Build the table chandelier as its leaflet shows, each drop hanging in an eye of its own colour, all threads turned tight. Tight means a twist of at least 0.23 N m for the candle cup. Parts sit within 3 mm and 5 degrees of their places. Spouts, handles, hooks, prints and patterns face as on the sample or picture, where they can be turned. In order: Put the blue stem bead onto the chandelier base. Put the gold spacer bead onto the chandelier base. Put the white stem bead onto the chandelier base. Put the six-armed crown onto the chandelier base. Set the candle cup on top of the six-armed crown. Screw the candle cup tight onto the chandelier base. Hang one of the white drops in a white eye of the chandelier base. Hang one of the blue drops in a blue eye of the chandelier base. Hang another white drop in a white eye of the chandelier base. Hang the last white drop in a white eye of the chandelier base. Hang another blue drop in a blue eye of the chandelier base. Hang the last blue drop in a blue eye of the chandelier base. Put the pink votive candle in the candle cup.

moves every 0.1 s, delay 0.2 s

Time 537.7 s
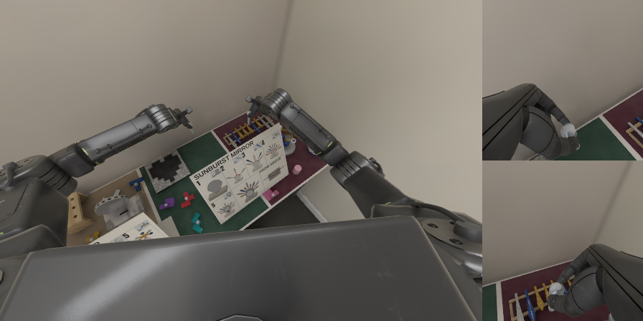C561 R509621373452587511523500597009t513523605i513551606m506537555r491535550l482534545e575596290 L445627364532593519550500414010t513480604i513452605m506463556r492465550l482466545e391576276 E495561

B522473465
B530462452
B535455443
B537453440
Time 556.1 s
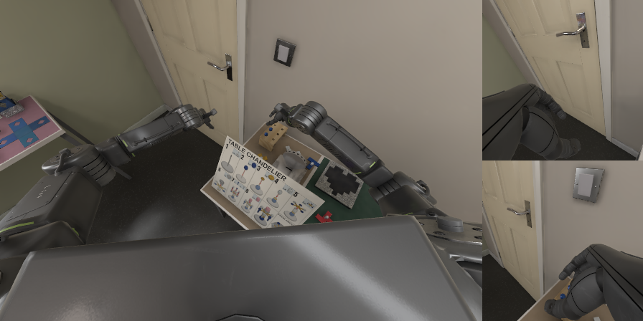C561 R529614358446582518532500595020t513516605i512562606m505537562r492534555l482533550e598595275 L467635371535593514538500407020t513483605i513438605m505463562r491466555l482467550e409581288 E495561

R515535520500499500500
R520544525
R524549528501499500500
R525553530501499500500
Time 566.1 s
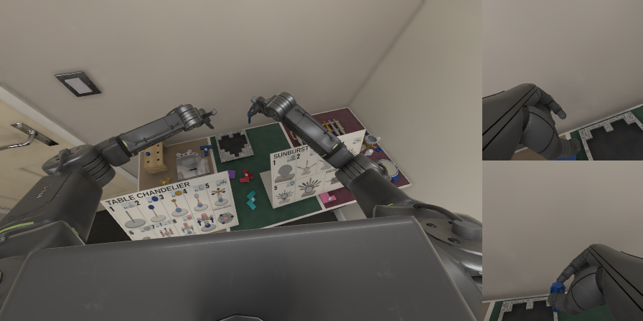C561 R510621374444582513523500597007t513525604i513553606m505537556r492535550l482534544e581596288 L467635371535593514538499407020t513483605i513438605m505463562r491466555l482467550e409581288 E495561

hold
hold
hold
hold
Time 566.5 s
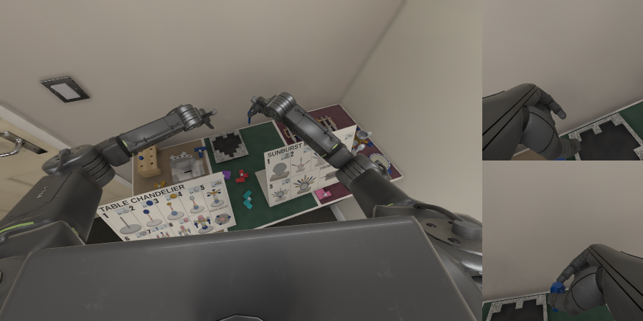C561 R510621374444582513523500597007t513525604i513553606m505537556r492535550l482534544e580596289 L466635371535593514538500407020t513483605i513438605m505463562r491466555l482467550e408581287 E495561

hold
L493501496500498500500
L482504492500495500500
L465507487501491499500
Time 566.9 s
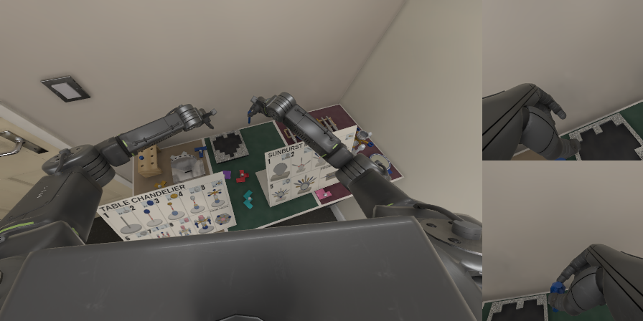C561 R510621374444582513523500597007t513525604i513553606m505537556r492535550l482534544e580596289 L467635371535593514538499407020t513483605i513438605m505463562r491466555l482467550e409581287 E495561

L451510481501487499500
L440512476501483498500e468502470
L433512473501479498500e467501467
L430513472502477498500e469500465
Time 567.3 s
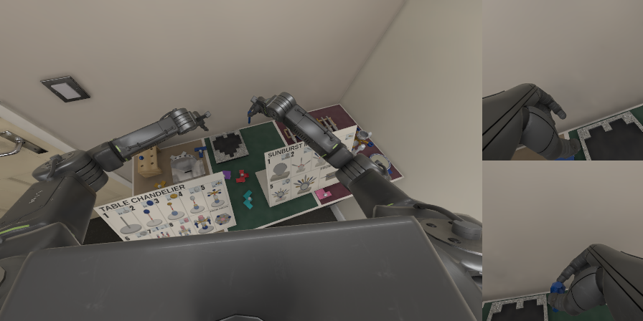C561 R510621374444582513523500597007t513525604i513553606m505537556r492535550l482534544e580596289 L458637368535592517545500410020t513483605i513438605m505463562r491466555l482467550e404582283 E495561

L430513472502475498500e472500465
L430513472502474498500e475499466
L430513472502474499500e478498468
L430513472502473499500e480497470
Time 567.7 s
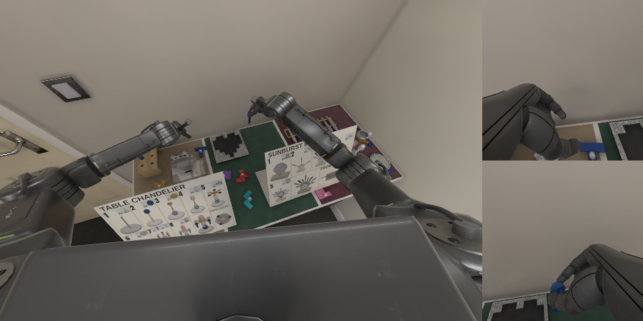C561 R511621374444582513523500597007t513525604i513553606m505537556r492535550l482534544e581596289 L437641361532591526564500423020t513483605i513438605m505463562r491466555l482467550e393582272 E495561

L430514472503473499500e483496473
L430515473503473499500
L430516474503474499500
L430518475502474500500
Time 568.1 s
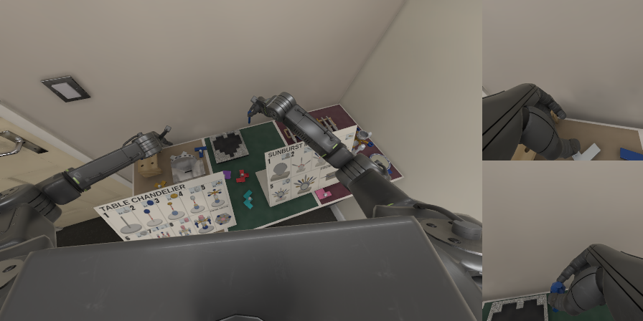C561 R511621374444582513523500597007t513525604i513553606m505537556r492535550l482534544e581597289 L418645354526590535581500441020t513483605i513438605m505463562r491466555l482467550e386581262 E495561

L431521476502475500500
L434525480502477500500
L439528485502480500500
L454528492502484500500e508510505
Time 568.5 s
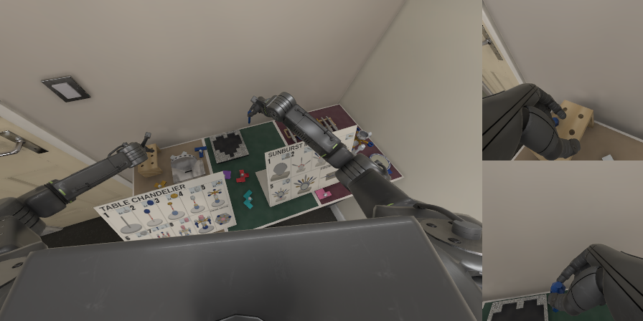C561 R511621374444582513523500597007t513525604i513553606m505537556r492535550l482534544e581596289 L393651346515589544595500469020t513483605i513438605m505463562r491466555l482467550e383581256 E495561

Rt501506498l501500501 L470525498501489501500
L485517500501493501500
hold
L499503500
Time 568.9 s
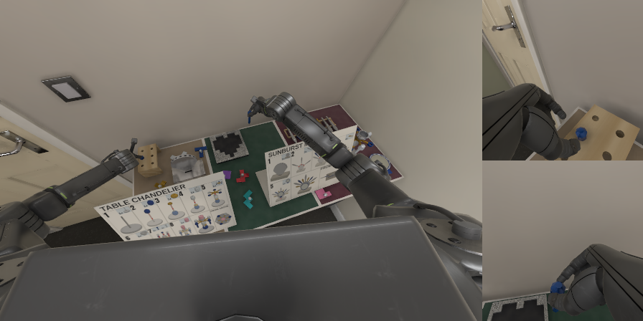C561 R511621374444582513523500597007t513525604i513553606m505537556r492535550l482534544e581596289 L377659343507588548599499486020t513483605i513438605m505463562r491466555l482467550e385583255 E495561

hold
hold
hold
hold
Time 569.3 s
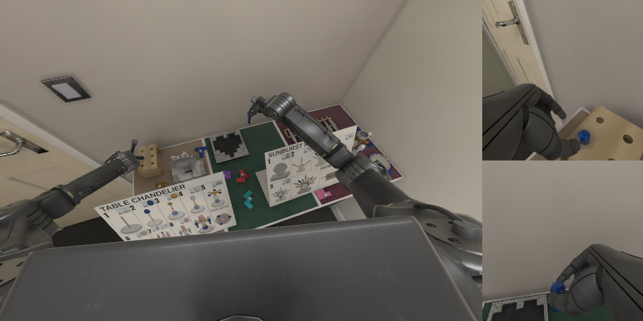C561 R511621374444582513523500597007t514525604i513553606m505537556r492535550l482534545e581597289 L375662343504587548600500490020t513483605i513438605m505463562r491466555l482467550e386585256 E495561

hold
L502499499
hold
L502498499
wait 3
L501506503
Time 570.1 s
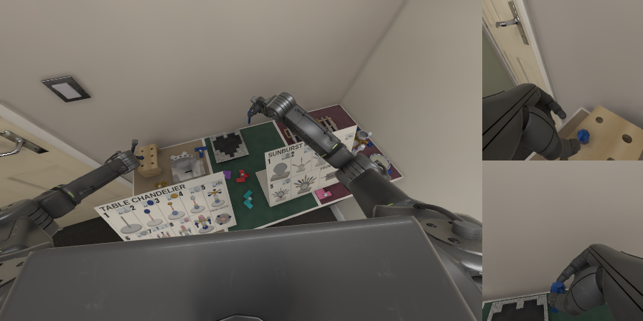C561 R511621374444582513523500597007t514525604i513553606m505537556r492535550l482534545e581597289 L375662344504587548600500491020t513483605i513438605m505463562r491466555l482467550e386585256 E495561

L501512506
L502518509500501500500
L502520510
L502520510
L502517508500501500500
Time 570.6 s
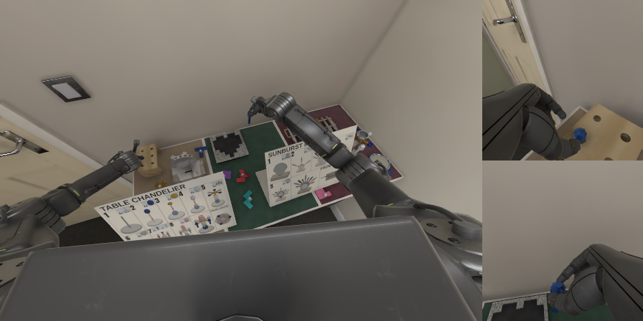C561 R511621374444582513523500597007t514525604i513553606m505537556r492535550l482534545e581597289 L375665345504587548600500490020t513483605i513438605m505463562r491466555l482467550e388587258 E495561

L501511505
hold
hold
hold
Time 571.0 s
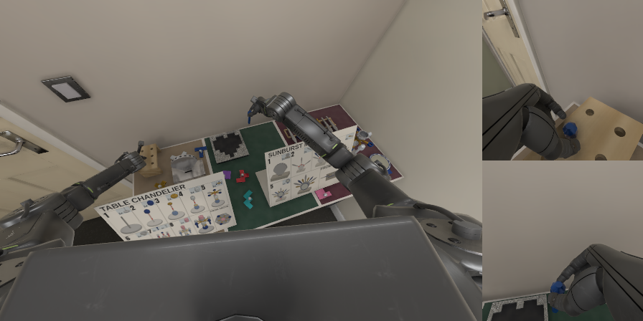C561 R511621374444582513523500597007t514525604i513553606m505537556r492535550l482534545e581596289 L375671348505587548599500489020t513483605i513438605m505463562r491466555l482467550e393591262 E495561

hold
Lt500497500i500501500
Lt500495500i500504500
Lt500495500
L501499499t499495500
Lt499495500i499504500
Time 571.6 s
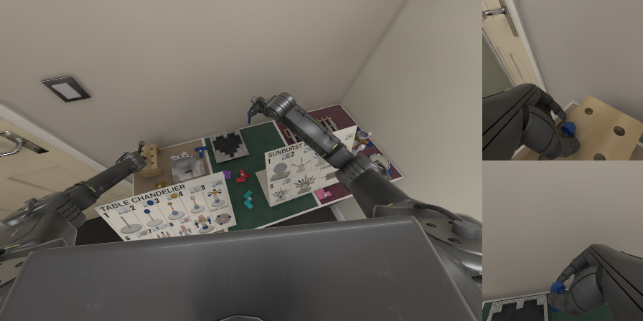C561 R511621374444582513523500597007t514525604i513553606m505537556r492535550l482534545e581597289 L375672349505587548599500489017t513481605i513439605m505463562r491466555l482467550e394591262 E495561

hold
Lt500495500i500504500
Lt500495500i500504500
Lt500495500i501504500
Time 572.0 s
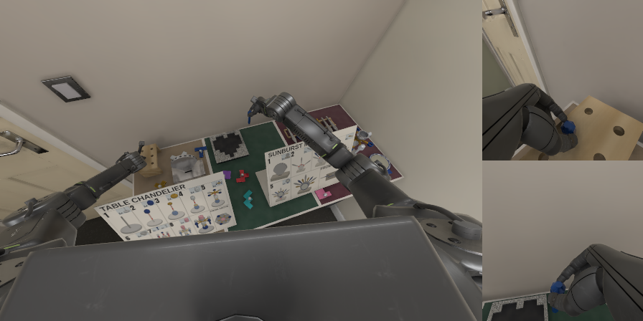C561 R511621374444582513523500597007t514525604i513553606m505537556r492535550l482534545e580597289 L375672349505587548599500489011t513477605i513443605m505463562r491466555l482467550e394591262 E495561

Lt500497499i501503500
Lt500492497i501507498m500500499r500500499l500500499
Li501508497m500500497r500500497l501500498
L501498499t500495498i500505498
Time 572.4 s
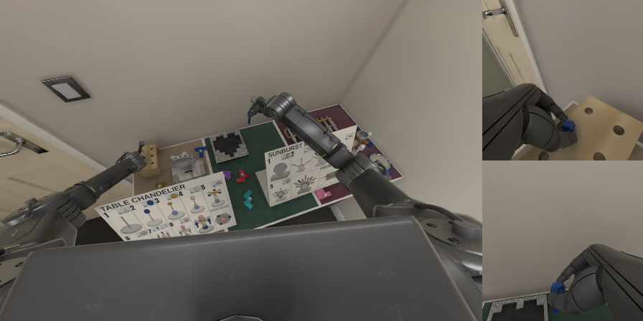C561 R511621374444582513523500597007t514525604i513553606m505537556r492535550l482534545e580597289 L375672349505587548599500489007t513474605i513445606m505463562r491466555l482467550e393591262 E495561

L501490499m500500497l501500498
L500480499i500504499m500500497r500500498l500500498
L500467500
L501456499
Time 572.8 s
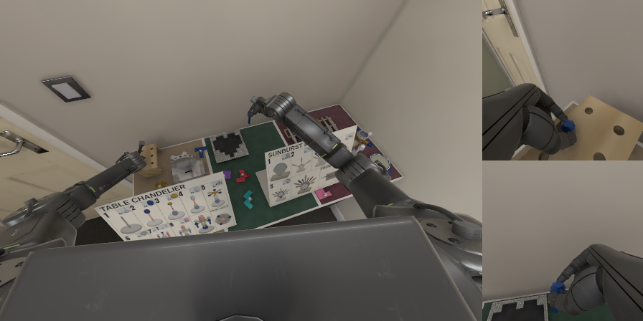C561 R511621374444582513523500597007t514525604i513553606m505537556r492535550l482534545e581597289 L375671349505587548599500489007t513474604i513445605m505463559r491466553l482467548e393591262 E495561

L505449498500502500500i501505499m500500499r500499499l500499499e476473489
L511445496500506500500t501493499i501506499m500500498r500499498
L523444493500512500500t501492498i501508498l501499498
L535444491500518500500t501491498i501509498m500500498r500500498
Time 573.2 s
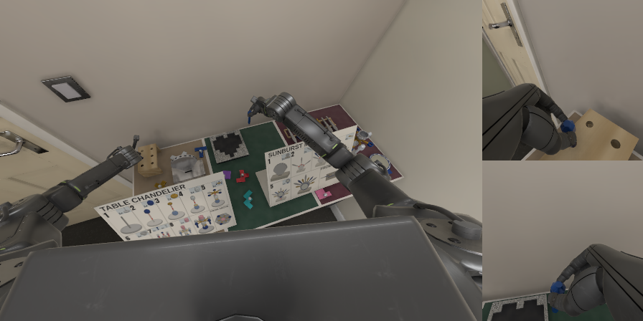C561 R511621374444582513523500597007t514525604i513553606m505537556r492535550l482534545e581597289 L375660349505587548599500489007t513474604i513445605m505463557r492466551l482467546e387585259 E495561

L545445492500522500500t501490497i502510497m500499498r500499498l500499498
L551449494500525500500t501489497i502511497
L555456498500527500500m500499498
L558464504500528500500r500499499l500499499e495485501
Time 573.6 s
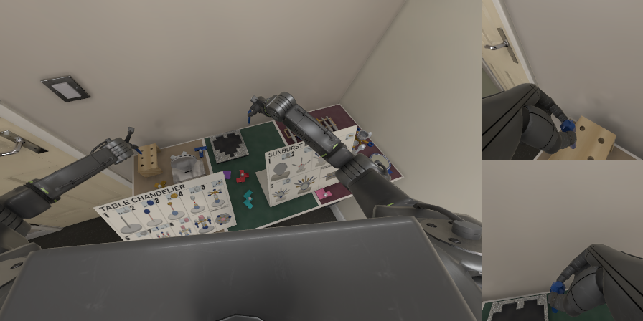C561 R511621374444582513523500597007t514525604i513553606m505537556r492535550l482534545e581596289 L382645347511587547597500477006t513473604i513445605m505463555r492466549l482466545e380576253 E495561

L560475512500528500500
L562487519500528499500
L562501524500526499500
L559510525500524499500
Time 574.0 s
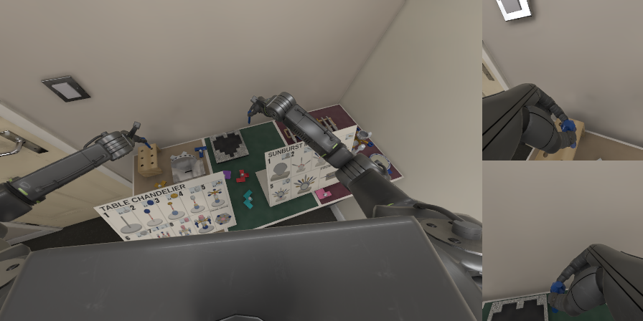C561 R511621374444582513523500597007t514525604i513553606m505537556r492535550l482534545e581596289 L399632347523588542587501451006t513473604i513446605m505462553r492464548l482465543e377571252 E495561

L550513520500519499500
L539511513500514500500
L525507506
L514503502501504500500t501493498i500507498r500500499
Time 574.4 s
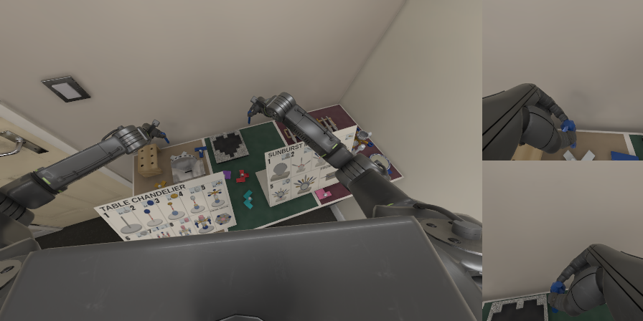C561 R511621374444582513523500597007t514525604i513553606m505537556r492535550l482534545e580597289 L418632354534588534571500430006t513473604i513446605m505462553r492464547l482464543e382575260 E495561

Lt501496499i500504499m500500501r499500500l500501501
Lm500501502r500500501
Lr500501502l501501502
L500499499t500496499m500501502
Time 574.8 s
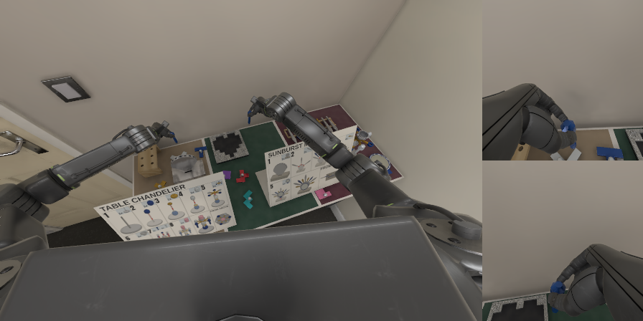C561 R511621374444582513523500597007t514525604i513553606m505537556r492535550l482534545e580597289 L426635356537588531564500423006t513473604i513445605m505462553r492464547l482465543e384578262 E495561

hold
hold
L500499498
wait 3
B502497496
B506487485
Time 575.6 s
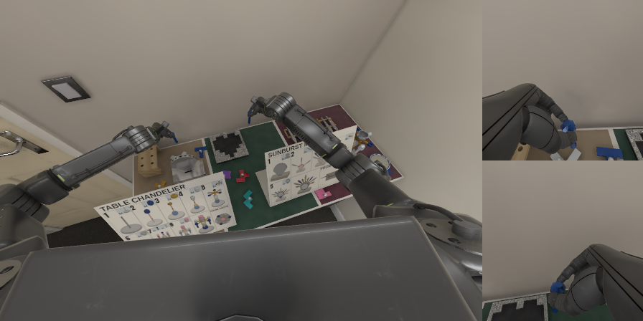C561 R511621374444582513523500597007t514525604i513553606m505537556r492535550l482534545e580597289 L426635356537587531564500423006t513473605i513445605m505463555r492465549l482466545e384578262 E495561

B511472470
B516459457
Rt500505499 B520450447
B521445442
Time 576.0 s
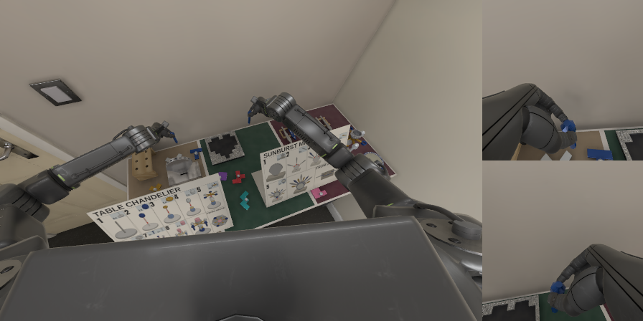C561 R512621375445582513523500597007t514525604i513553606m505537556r492535550l482534545e584597291 L427635357538587531564500423006t513473605i513445605m505463555r492465549l482466545e388578264 E495561

L501499498 B521446442
B519452448
B515462459
B510475473
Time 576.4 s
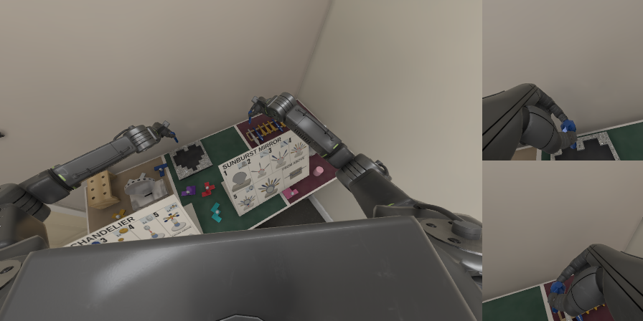C561 R511622374444582513523501597007t514525604i513553606m505537556r492535550l482534545e580596287 L426635355537588531564500423006t513473605i513445605m505463555r492465549l482466545e383578261 E495561

B505488487
B506492489
B513484479
B523472463
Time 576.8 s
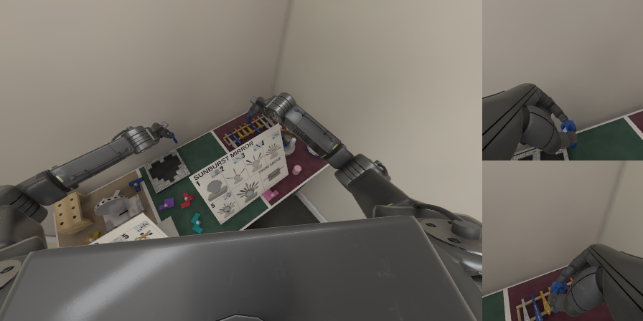C561 R509621373444582513523500597007t513525604i513553606m505537556r492535550l482534545e578597288 L424634355537588531564500423006t513473605i513445605m505463555r492465549l482466545e382578261 E495561

B531461450
Rt500506499 B535455443
B536453441
L500498497500500500500 B534457445
